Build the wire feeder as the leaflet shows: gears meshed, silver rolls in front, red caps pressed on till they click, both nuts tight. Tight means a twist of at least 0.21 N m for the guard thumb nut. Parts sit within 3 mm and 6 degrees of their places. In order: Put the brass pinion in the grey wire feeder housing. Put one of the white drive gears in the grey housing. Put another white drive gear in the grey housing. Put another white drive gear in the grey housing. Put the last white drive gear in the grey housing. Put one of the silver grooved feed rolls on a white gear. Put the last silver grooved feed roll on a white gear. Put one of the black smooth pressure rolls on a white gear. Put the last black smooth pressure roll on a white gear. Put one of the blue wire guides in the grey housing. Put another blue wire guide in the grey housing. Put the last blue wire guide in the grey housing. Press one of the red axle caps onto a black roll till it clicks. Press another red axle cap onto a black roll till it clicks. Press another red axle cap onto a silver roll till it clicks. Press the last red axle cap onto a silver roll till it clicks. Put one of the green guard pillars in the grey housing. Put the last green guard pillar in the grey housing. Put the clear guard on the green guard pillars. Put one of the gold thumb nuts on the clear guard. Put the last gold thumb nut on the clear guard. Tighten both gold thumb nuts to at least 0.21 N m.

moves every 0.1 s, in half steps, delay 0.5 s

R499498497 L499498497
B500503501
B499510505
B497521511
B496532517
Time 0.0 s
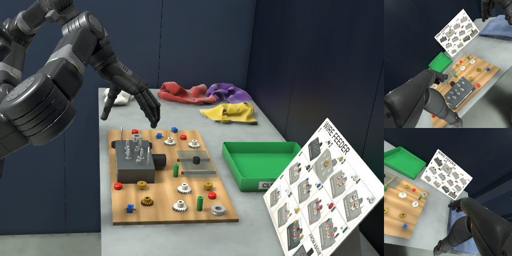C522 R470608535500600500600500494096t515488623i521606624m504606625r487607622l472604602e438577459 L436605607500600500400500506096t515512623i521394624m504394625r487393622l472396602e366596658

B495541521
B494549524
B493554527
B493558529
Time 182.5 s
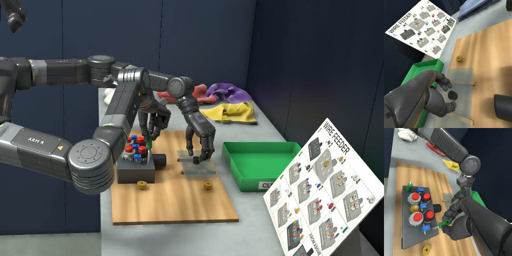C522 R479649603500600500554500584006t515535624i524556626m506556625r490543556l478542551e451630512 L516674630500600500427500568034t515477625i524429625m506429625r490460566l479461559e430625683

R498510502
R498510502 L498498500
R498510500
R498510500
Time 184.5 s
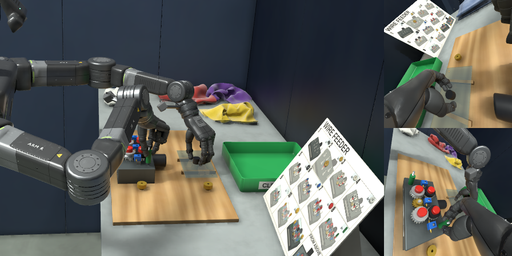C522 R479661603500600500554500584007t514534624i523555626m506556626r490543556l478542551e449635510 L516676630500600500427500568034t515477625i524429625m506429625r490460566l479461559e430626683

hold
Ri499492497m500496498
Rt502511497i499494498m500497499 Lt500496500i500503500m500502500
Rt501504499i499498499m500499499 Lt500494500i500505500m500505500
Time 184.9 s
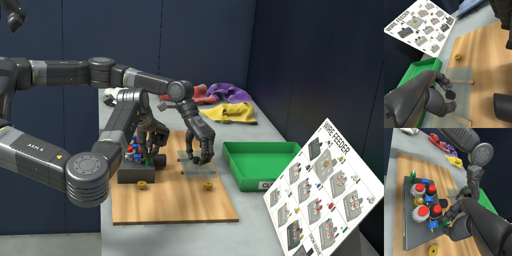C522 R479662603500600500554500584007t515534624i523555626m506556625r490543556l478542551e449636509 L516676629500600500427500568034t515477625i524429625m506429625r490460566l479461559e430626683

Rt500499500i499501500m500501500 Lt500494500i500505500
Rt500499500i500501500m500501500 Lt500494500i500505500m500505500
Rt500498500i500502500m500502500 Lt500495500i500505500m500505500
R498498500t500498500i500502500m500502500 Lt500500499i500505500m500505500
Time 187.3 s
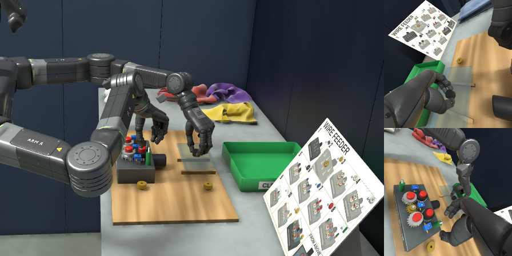C522 R478649600500600500573500568039t515520624i524573625m506574625r490540566l479539559e450629509 L514665629500600500427500568017t515468624i524436625m506437625r490459557l478459552e429621685

R497570487500540500500e499530506 L399462487
R495564493498540500500e504530517 L395472486
R497552497498536500500 L397480486
R498540500500528500500 L407492486e469480528
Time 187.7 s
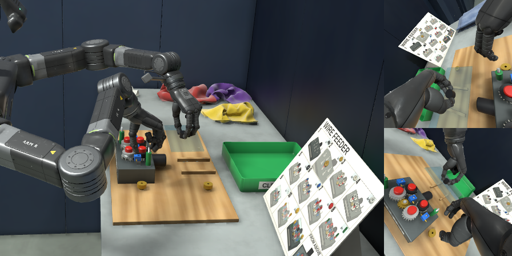C522 R476656590500600500589500546039t515520624i524573625m506574625r490540566l479539559e447631503 L499651627500600500427500568016t515468624i524436626m506437625r490458556l478458551e423612694

R498528502500518500500 L425502488e475486523
R498516500 L449514491e487500514
L470520496
L486518497
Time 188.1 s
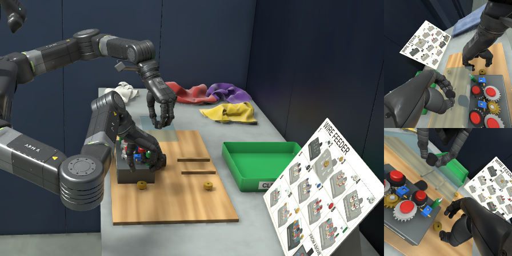C522 R476670588500600500598500520039t515520624i524573625m506574625r490540566l479539559e447637506 L479645623501600500427501568016t515468624i524436626m506437624r489458556l478458551e415606703

hold
hold
L498496500
hold
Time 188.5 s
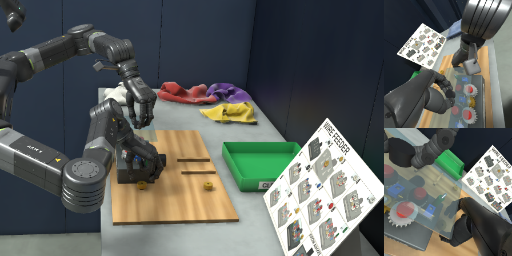C522 R476674589500600500599500512039t515520624i524573625m506574625r490540566l479539559e448639507 L467647622500600500427500568016t515468624i524436626m506437624r489458556l478458551e411605707

hold
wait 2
R498498498
hold
hold
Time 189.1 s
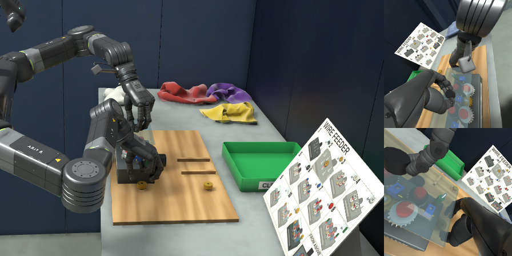C522 R476674589500600500599500512039t515520624i524573625m506574625r490540566l479539559e448639507 L467648622500600500427500568016t515468624i524436626m506437624r489458556l478458551e411606707

hold
L498502502
L496506501
L496508501
L496506501502502500500
L498504502
hold
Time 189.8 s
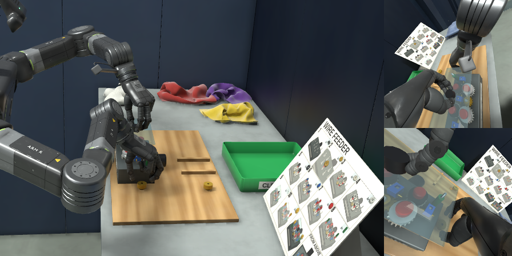C522 R476674588500600500599500512039t515520624i524573625m506574625r490540566l479539559e448639507 L467648621500600500427500568016t515468624i524436626m506437624r489458556l478458551e411606707

hold
hold
hold
hold
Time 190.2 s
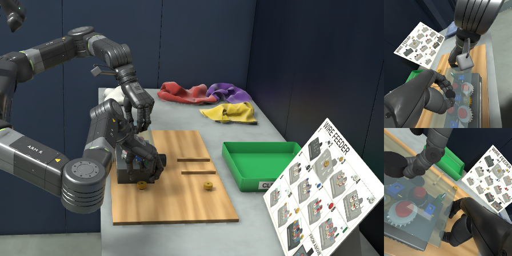C522 R476674588500600500599500512039t515520624i524573625m506574625r490540566l479539559e448639507 L466650622500600500428499569016t515468624i524436626m506437624r489458556l478458551e411607707

L498496498
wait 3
R498500500
R498504500
R498508500 L498500500t501484495i499511496m500506498r500499500
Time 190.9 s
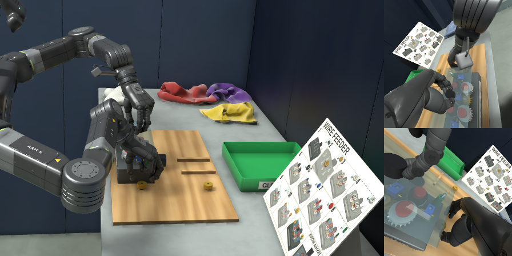C522 R476674588500600500599500512039t515520624i524573625m506574625r490540566l479539559e448639507 L467650622499600500428499569016t515468624i524436626m506437624r489458556l478458551e411607707

R498508500 L498504500
R500508500 L498508500
R500508500 L498508502
R498508500 L498508502
R496508499 L498508500
R496508499 L498510500
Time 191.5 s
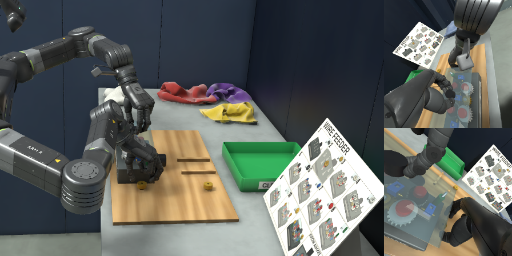C522 R476675588500600500599500512039t515520624i524573625m506574625r490540566l479539559e447640507 L467651622500600500428499569016t515468624i524437625m506437625r490457556l478458551e411607707

R498508500 L498512500500500500500
R500496500 L498498500t504484495
hold
hold
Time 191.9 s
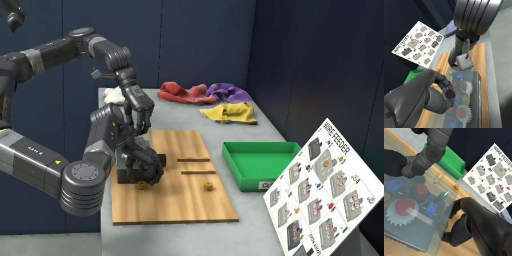C522 R476677588500600500599500512039t515520624i524573625m506574625r490540566l479539559e447641507 L467653622500600500428500569016t514468624i525437625m506437625r490457556l478458551e411608707

hold
hold
hold
L498498500
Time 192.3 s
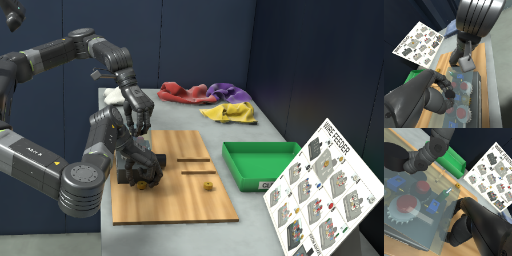C522 R476678588500600500599500512039t515520624i524573625m506574625r490540566l479539559e447641507 L467652622500600500428500569016t514468624i525437625m506437625r490457556l478458551e412608707

L498498500500498500500
L498496500500496500500
L496496499500494498500
L498496500500494498500
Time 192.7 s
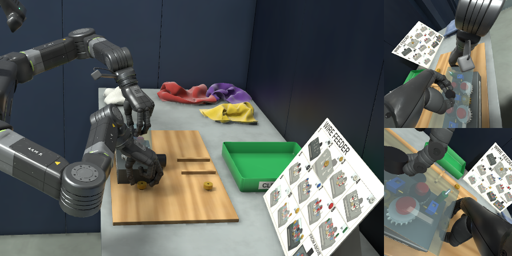C522 R476678588500600500599500512039t515520624i524573625m506574625r490540566l479539559e447641507 L467653622500600500428500569016t514468624i525437625m506438625r490457556l478458551e412608707

L498498500500494500500
L498498500500494500500
L498498500500494500500
hold
L498500500500498500500
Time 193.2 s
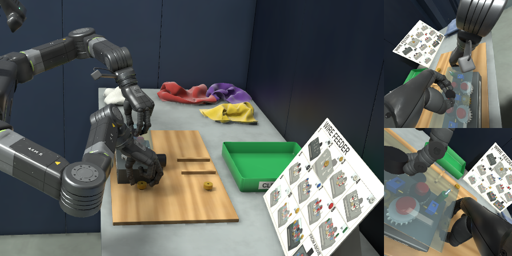C522 R476678588500600500599500512039t515520624i524573625m506574625r490540566l479539559e447641507 L467652622500600500426500567016t515468624i525437625m506438625r490457556l478458551e411608707

hold
hold
hold
L498498500
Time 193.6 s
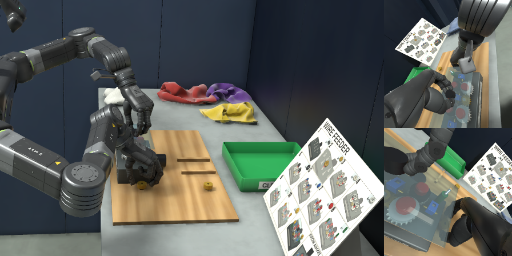C522 R476678588500600500599500512039t515520624i524573625m506574625r490540566l479539559e447641507 L467653622500600500423500564016t515468624i525437625m506438625r490457556l478458551e412607707

L498502500
L498504500
L498506500
L498506500
L498506502
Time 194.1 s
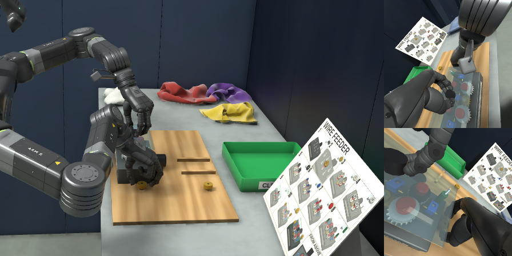C522 R476678588500600500599500512039t515520624i524573625m506574625r490540566l479539559e447641507 L467653622500600500423500563016t515468624i525437625m506438625r490457556l478458551e412607707

L498506502t504483495i497511497
L498506500
L498506500
L498506500
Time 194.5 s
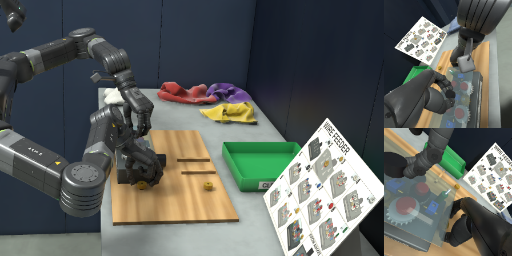C522 R476678588500600500599500512039t515520624i524573625m506574625r490540566l479539559e447641507 L467655622500600500423500563016t515468624i525437625m506438625r490457556l478458551e412608707

L498506500
hold
hold
L498498500
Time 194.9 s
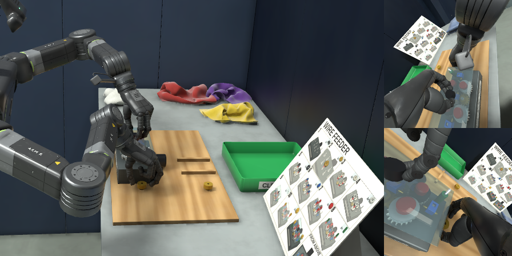C522 R476678588500600500599500512039t515520624i524573625m506574625r490540566l479539559e447641507 L467656622500600500423500563016t515468624i524437625m506437625r490457556l478458551e412609707

hold
hold
hold
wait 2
R498502500 Lt503490497i499507498m500504498
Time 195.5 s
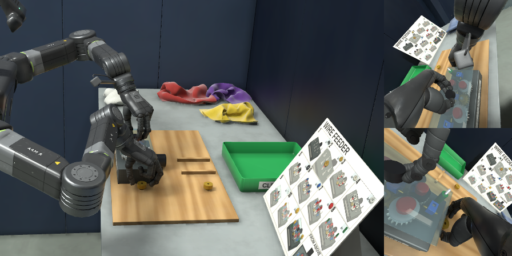C522 R476678588500600500599500512039t515520624i524573625m506574625r490540566l479539559e447641507 L467657622500600500423500563016t515468624i524437625m506438625r490457556l478458551e412610707

R498506500 Lt500498500i500501500m500501500
R498510500 Lt500501500i500499500m500499500
R500508500 Lt500501500i500498500m500498500
Lt500502500i500498500m500498500
R498500500 Lt500502500i500497500m500497500
Lt501506500i500495500m500494500r500502502l500501502
Rt500506500i500495500m500495500 Li500496500m500495500r500503504
Lm500497500r500502507l501502505
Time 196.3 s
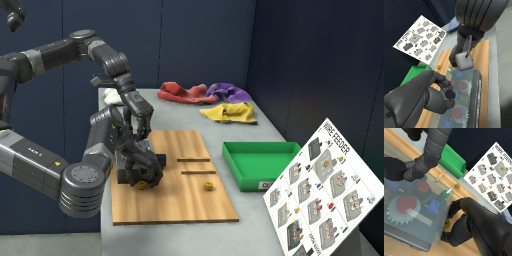C522 R476679588500600500599500512039t515520624i524573625m506574625r490540566l479539559e447642507 L467657622500600500423500563019t514470625i524436626m506436625r490457556l478458551e412610707

Rt500506500m500495500 Lt500501500l500501504
Rt500505500i499495500m500495500 Lr500500504l500500503
Rt500504500m500495500 Ll500500502
Rt500505500i500495500m500495500 Lr500500502
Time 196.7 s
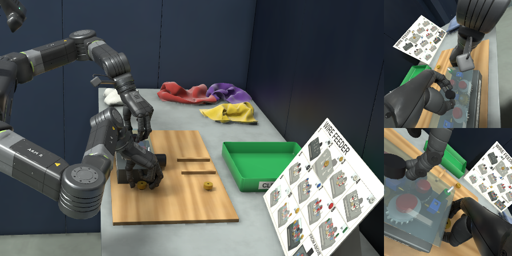C522 R476680588500600500599500512039t515520624i524573625m506574625r490540566l479539559e447643507 L467657622500600500423500563028t515474625i524431626m506432625r490458557l478459552e412610707

Rt500500499i501500500m500495500 Lr500500502
Rt500504499i500498499m500498499 Ll501500501
Rt501511497i499496499m500496498r500500498l500500498
Rt502517496i499493498m499495497r500500497
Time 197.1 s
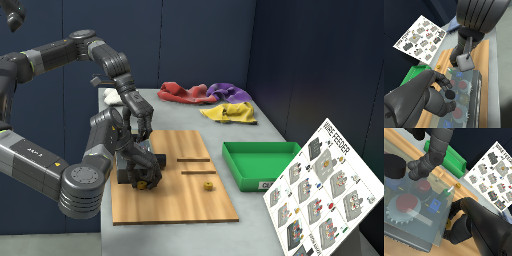C522 R476680588500600500599500512025t515527625i524567625m506567625r490540566l479539559e447643507 L467657622500600500423500563031t515476625i524430626m506430625r490460564l478460557e412610707

Rt501512497i499495499m500495498l501500497 Ll500501501
Rt501511497i499494499r500500497
R498486500500496500500t501511497m500494498r500500497l501501497 L498488502
R498466500500488500500t500512497i499493498 L497470503500498500500
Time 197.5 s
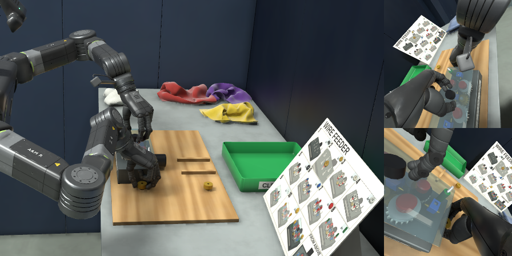C522 R476680588500600500599500512022t515527624i524565625m507564625r490540566l479539559e447643507 L467657622500600500423500563031t515476625i524430626m506430625r490460566l478460558e412610707

R498440500500482500500r500500497l500500498 L498458520500492500500
R498416500500476500500l500500498 L498458549500488500500
R496402507500472500500t501515496i499493498m500493497r500501497l500500498 L495468579500486500500
R492392519500470500500t502517495i499492498m500492497l500501498e509442504 L496476597500486498500
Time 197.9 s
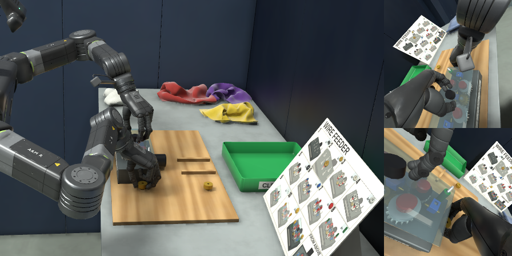C522 R476680588500600500599500512020t515529624i524565625m507565625r490540562l479539556e447642506 L467657622500600500423500563031t515476625i524430626m506430625r490460566l478461559e412609707

R483398541500470500500 L496486605500486500500
R471412567500470500500r499501499l500501499 L495492607500484500500
R463436588500470500500t502516495r499501499l500501499 L495496607500484500500e434514541
R460452600500470500500 L497498608500486500500e433510537
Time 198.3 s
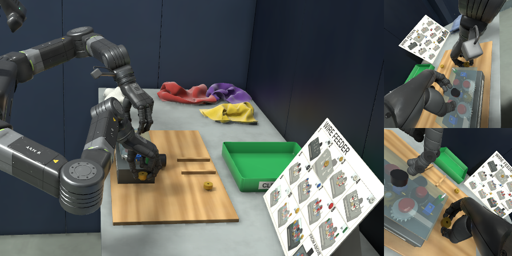C522 R476667588500600500597500526020t514529624i524564625m506564625r490540559l479540553e447635505 L466650628500600500419500559031t515476625i524430626m506430625r490460566l478461559e406608712

R459468606500470500500 L497502608500486500500
R457478607502470500500r500501499 L496508605500484500500
R454488609502472500500 L496512597502484500500
R455498607502472498500 L497514581502486500500
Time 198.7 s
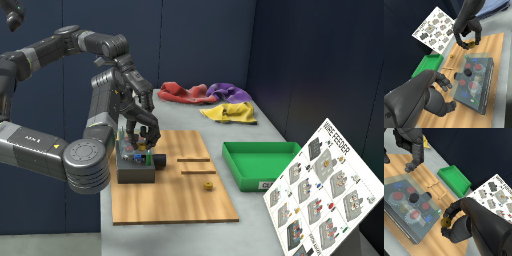C522 R472648598500600500589500546020t515529624i524564625m507564625r490542557l478541552e452625514 L465647650500600500413500549031t515476625i524430626m506430625r490460566l478461559e392611722

R461510596500470498500e504498579 L498518559502486500500
R470524573500470500500 L498522538500484500500
R480534545502474500500 L498520520500488500500
R490540516502478500500
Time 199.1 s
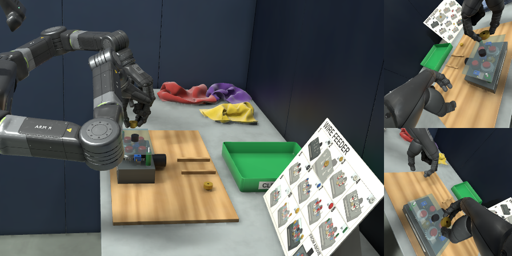C522 R463642620500600500577500563020t515530624i524564625m507564625r490542556l478542551e456622534 L465649672500600499408501540031t515476625i524430626m506430625r490460566l478461559e379614728

R498532502502484498500
hold
R498502498
L498498500
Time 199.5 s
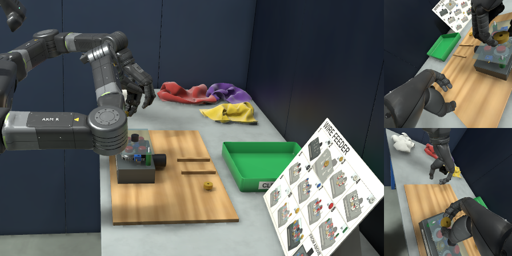C522 R455646639500600499563501578020t515530624i524564625m507564625r490543556l478542551e456623546 L464653684500600499405500530031t515476625i524430626m506430625r490460566l478461559e374617729

hold
R498498498500498500500
hold
L499496496
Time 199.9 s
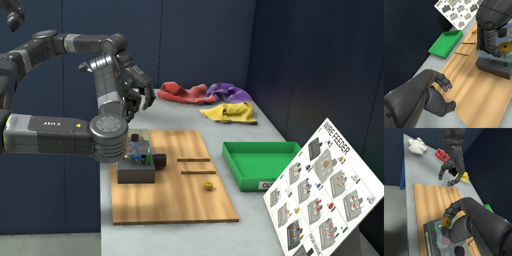C522 R455651640501600500555500583020t515530624i524564625m507564625r490543556l478542551e456627545 L464654684500600500404500529031t515476625i524430626m506430625r490460566l478461559e373617730

hold
L499496496
hold
hold
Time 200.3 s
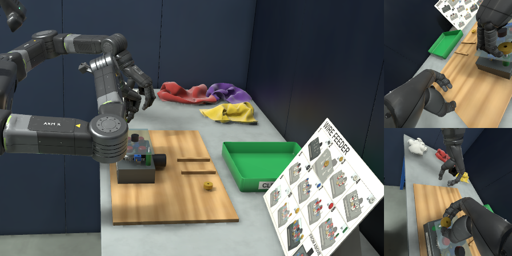C522 R455651640501600500554500584020t515530624i524564625m507564625r490543556l478542551e456627545 L464654684500600500404500529031t515476625i524430626m506430625r490460566l478461559e373617730

L498498498
hold
R497496495
R497498493
R497500493
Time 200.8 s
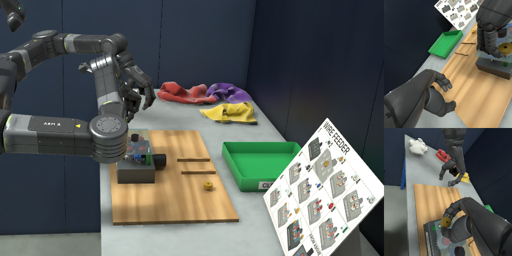C522 R455651640500600500555500584020t515530624i524564625m507564625r490543556l478542551e456627545 L464654684500600500404500529031t515476625i524430626m506430625r490460566l478461559e374617729

R497506495
R498508498
R498508498
R498508498
R498508498
R498508498
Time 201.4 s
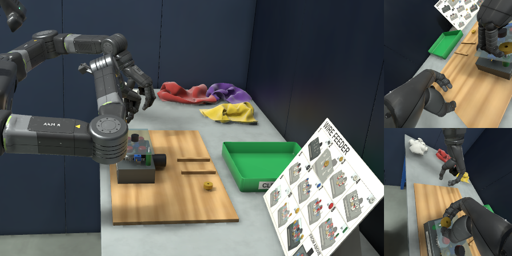C522 R455652639501600500555500584020t515530624i524564625m507564625r490543556l478542551e456627544 L464654684500600500404500529031t515476625i524430626m506430625r490460566l478461559e374617729

R498506498
hold
R498500498
hold
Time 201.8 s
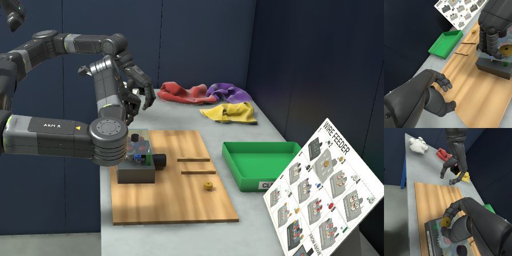C522 R455654639500600500555500584020t515530624i524564625m507564625r490543556l478542551e456629544 L464654684500600500404500529031t515476625i524430626m506430625r490460566l478461559e374617729

hold
hold
hold
R499498496t502516495i498491497m499492497
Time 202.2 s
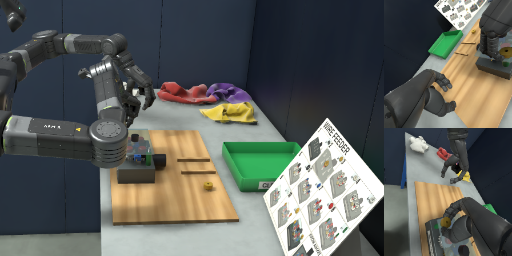C522 R455655639500600500554500584020t515530624i524565625m507564625r490543556l478542551e456630544 L464654684500600500404500529031t515476625i524430626m506430625r490460566l478461559e374617730

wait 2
Rt501508498i499495499m500496499
Rt500499500i501500500m501500500
Ri500501500m500501500
Rt500498500i500501500m500502500
Rt500498500i499502500m500502500
Rt500497500i500502500m500503500
Rt500494500i499506500m500505500r500500503l500500502
Rr500499504l500499503
Ri499503500m500503500r500498507l501498506
hold
